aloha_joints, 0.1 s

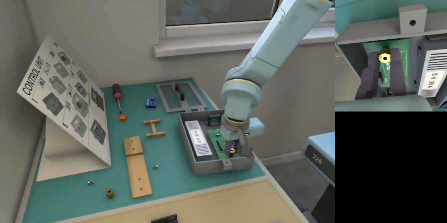R joints 5 33 -11 126 10 26 54, 452 -99 47, -1 0 -100, 100 -1 -1, 16. Torso joints 516. Base. Camera 739 308 495, -21 -80 -57, -97 25 1
[0.091, 0.584, -0.199, 2.196, 0.179, 0.456, 0.935, 0.23, 0.516, 0.000, 0.000, 0.000]

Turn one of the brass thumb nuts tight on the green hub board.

[-0.004, 0.600, -0.335, 2.197, 0.368, 0.486, 1.256, 0.00, 0.515, 0.000, 0.000, 0.000]
